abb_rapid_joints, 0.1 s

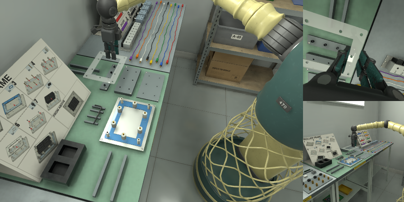R joints 119 71 56 95 98 83 -127, 715 -573 948, 1 0 -100, -54 -84 0, 28. Torso joints 604. Base. Camera 843 234 1568, -26 -57 -77, -94 34 6
MoveAbsJ [119.1,71.0,56.1,94.6,98.3,83.1,-126.7], vmax, fine, tool0;
g_MoveTo 27.8;
Set_torso [604.4];
Set_base [0.0,0.0,0.0];

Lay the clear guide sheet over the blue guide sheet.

MoveAbsJ [120.6,72.8,55.8,101.8,97.9,83.7,-121.2], vmax, fine, tool0;
g_MoveTo 18.1;
Set_base [0.2,0.1,0.0];
